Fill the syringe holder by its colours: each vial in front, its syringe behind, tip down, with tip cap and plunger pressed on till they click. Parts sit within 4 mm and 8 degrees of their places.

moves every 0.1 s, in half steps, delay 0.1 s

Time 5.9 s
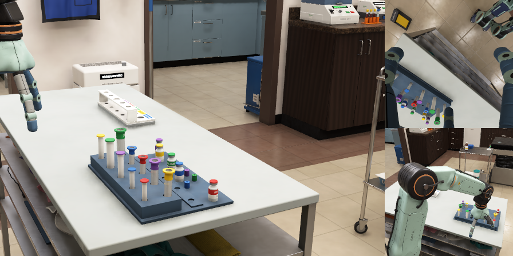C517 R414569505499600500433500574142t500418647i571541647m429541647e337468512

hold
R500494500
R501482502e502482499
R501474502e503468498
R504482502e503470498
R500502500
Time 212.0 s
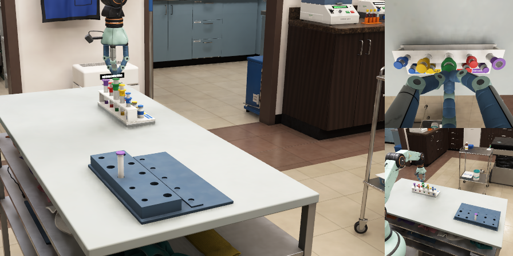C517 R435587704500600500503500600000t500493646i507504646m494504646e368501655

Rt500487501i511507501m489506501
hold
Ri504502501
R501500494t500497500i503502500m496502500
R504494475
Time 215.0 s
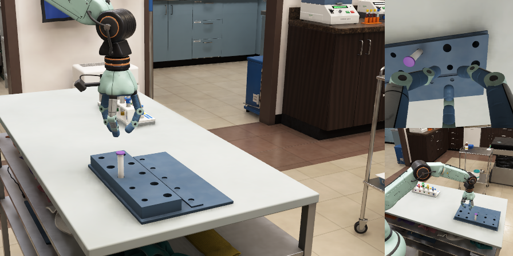C517 R457595564500600500515500599030t500477647i520512646m480511646e380501591

R512508419
R509506444
R504502472499500498500
hold
hold
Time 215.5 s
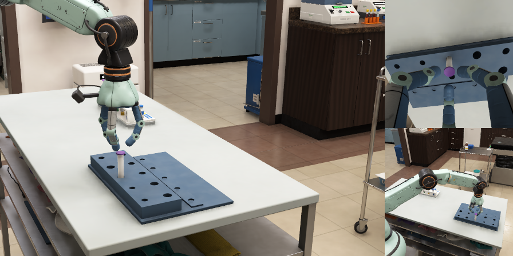C517 R460596547500600500517500599030t500477647i520512646m480511646e383511580

hold
R502516503
R502534503
R501538502
R502532499t500506500i496497500m505497500
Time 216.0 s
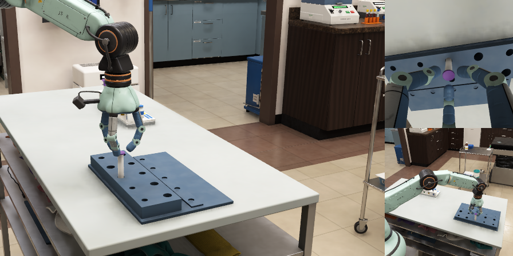C517 R460601548500600500517500599030t500477647i520512646m480511646e383513580

R500520500t500503500i499499500m501499500
R500508500t500505498i494497498m506497498
Rt500505500i496498500m504498500
R500500500
Rt500503501i498498501m502499501
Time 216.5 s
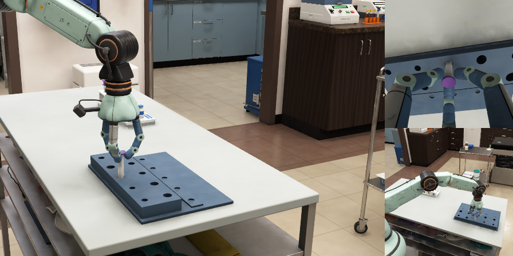C517 R460605548500600500517500599017t500484646i515509646m485509646e384515580

Rt500503500i497498500m504498500
Ri496498500
Rt500504498i496498498m504497498
Rt500506497i493496496m507495496
hold
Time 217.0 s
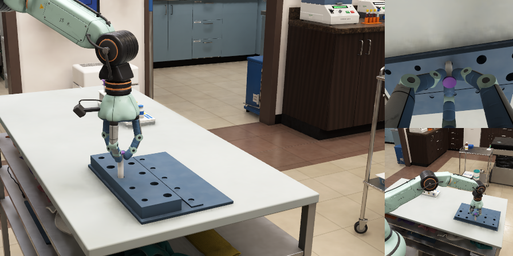C517 R460605548500600500517500599011t500487646i512507646m488507646e384514580

R500496500
R500474500
R500448503
R496426515
R494416532
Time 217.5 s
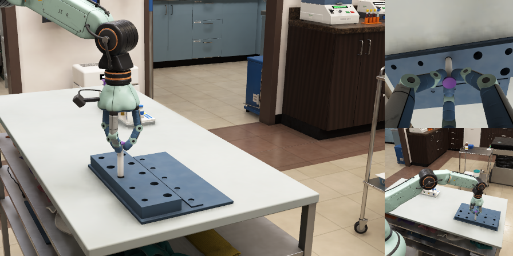C517 R460597549500600500517500599010t500488646i511507646m488507646e383512580

R488428561
R481450586
R479468600
R478482605t500506498m507496496
R478490605t500506497i493496496m509495495
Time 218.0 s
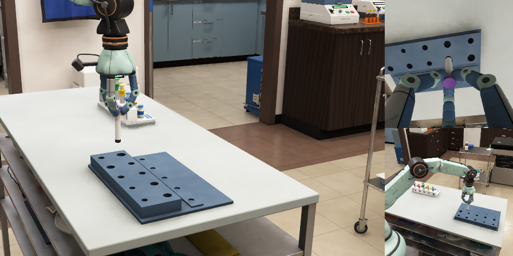C517 R456582569500600500517500599010t500488646i511507646m488507646e377496591

R478492605t500507497
R478492605500498500500i492495496
R478492605m509494495
R478492605
R479494603
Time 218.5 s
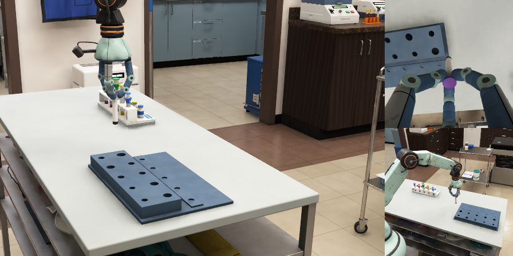C517 R450580598501600499516501599009t500488646i511506646m489507646e370485606

R478492605
R477492607
R477492604
R479494603501498502500
R480492604
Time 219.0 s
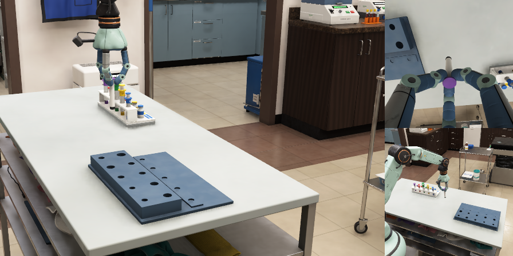C517 R443578627500600499516501599009t500488646i511506646m489507646e365481618

R478492605503500500500
R477492607
R478492605
R478494605501498502500
R479494603
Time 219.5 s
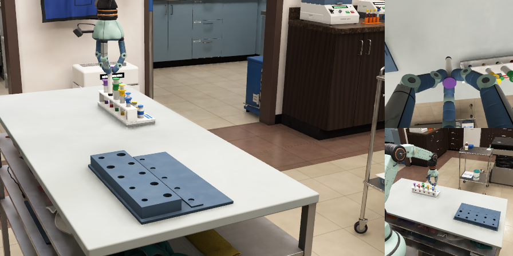C517 R437575657500600499515501599009t500488646i511506646m489507646e362481630

R479492603
R477492604
R477494607
R479494603
R478492605
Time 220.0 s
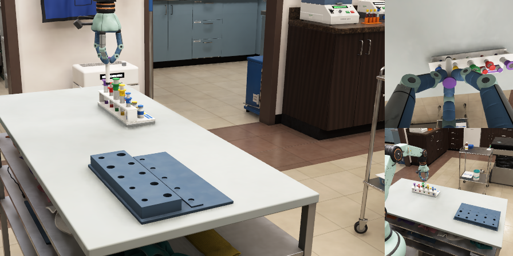C517 R431573685500600499515501599009t500488646i511506646m489507646e361485642

R478492605503498500500
R478494605
R477496604
R477504601
R480512591
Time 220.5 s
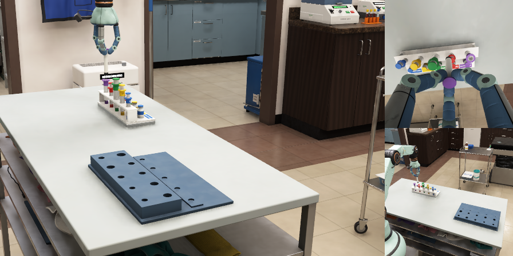C517 R425572714500600500514500599009t500488646i511506646m489507646e361495657

R485522568
R492528540
R497518517
hold
hold
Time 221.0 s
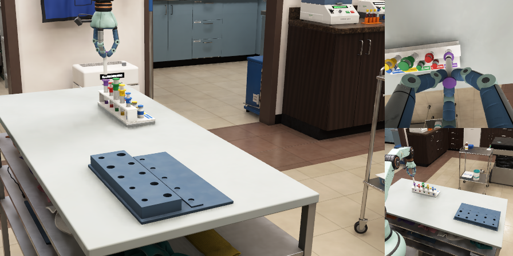C517 R423577728500600500514500599009t500488646i511506646m489507646e362506666

hold
hold
R502514499502500499500
R502530499503500498500
R500542500
R500548500
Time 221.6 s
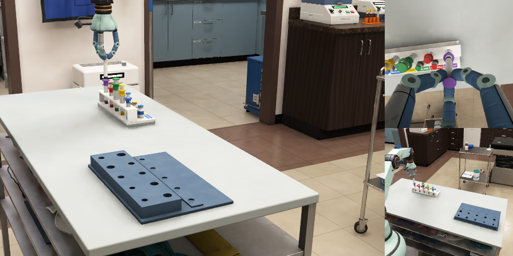C517 R423580727501600501514499599009t500488646i511506646m489507646e362505666

R500554500
R500556500
R500552500
R499544498
R500524500
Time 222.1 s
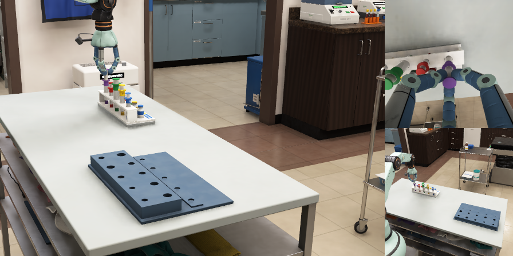C517 R423594727501600501514499599009t500488646i511506646m489507646e364509667

hold
hold
hold
Rt500504498i496498498m505497497
Rt500501500i499500500m501500500
Rt500498500i502501500m498501500
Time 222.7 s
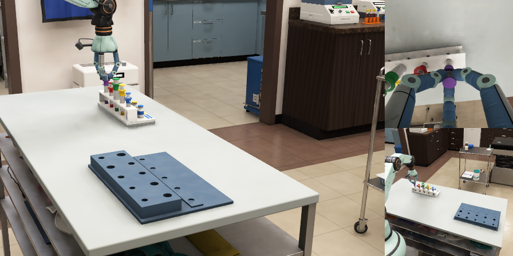C517 R423597727501600502514498599009t500488646i511506646m489507646e364510667

Rt500496500i504502500m496502500
Rt500491500i507503500m494503500
hold
Ri503502500
hold
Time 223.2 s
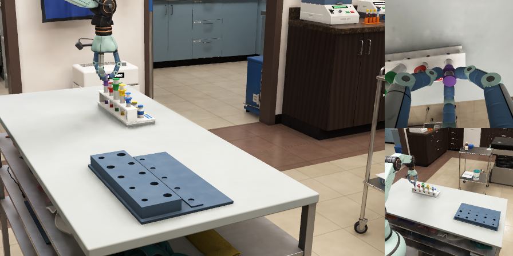C517 R423597727501600502514498599024t500480646i517510646m483510646e364510667

R500492500i500501500
R500474500498500501500
R500468500t500505500i497498500m504497500
R498474501498500501500
R498486501t500505500i497498500m504497500
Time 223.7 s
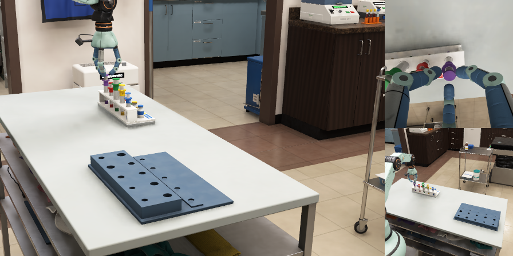C517 R423593727500600501514499599025t500480647i518510646m482510647e364509667

Rt500505500i497498500m505498500
R502502499t500505500i497498500m505498500
R502504499t500505500i497498500m505497500
R500506500t500505500i496498500m505497500
R500506500t500505500m505497500
